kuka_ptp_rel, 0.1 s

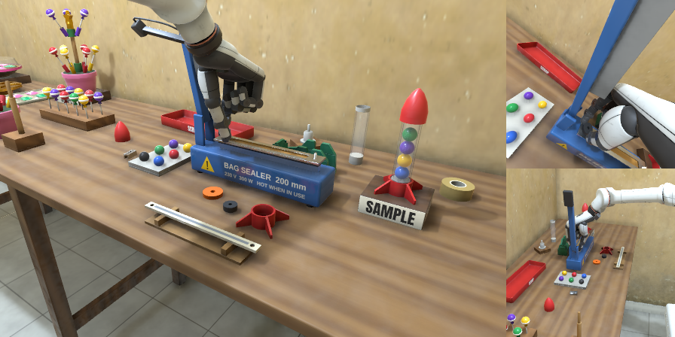R joints 25 9 94 5 51 -44, 654 -196 104, 0 0 -100, 100 -5 0, 1, tips 6 48 177, 37 79 179, 8 63 100, -14 57 89, -30 58 80. Torso joints 262. Base. Camera 59 -600 344, 79 45 -42, 49 -87 0

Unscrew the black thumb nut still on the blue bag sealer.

GRIP(1.6)
SET_thumb({thumb_x -0.8, thumb_y -0.7, thumb_z -0.9})
SET_index({index_x 2.1, index_y 0.5, index_z -0.8})
